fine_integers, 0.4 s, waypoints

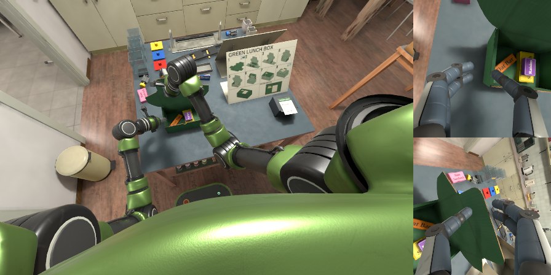R 643 41 290, 81 29 -51, 57 -24 78, 35, tips 0 -27 145, 12 26 147, -12 26 147. L 549 134 113, 53 -9 -84, 3 -99 13, 32, tips 0 25 146, 12 -23 147, -12 -24 147. Base. Camera 91 -15 821, 39 -10 -91, -26 -97 0
64320,4055,28975,17952,16434,12826,3550,0,-2680,14535,1151,2574,14684,-1152,2584,14665,54923,13360,11328,29095,1004,8367,3151,0,2508,14567,1152,-2341,14670,-1151,-2364,14681,0,0,0

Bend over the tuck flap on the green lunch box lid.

64308,4062,28958,17960,16433,12823,3594,0,-2707,14540,1151,2610,14692,-1152,2610,14672,55879,10426,10793,28718,525,8120,3133,0,2483,14600,1152,-2377,14679,-1151,-2368,14688,-1,0,-1
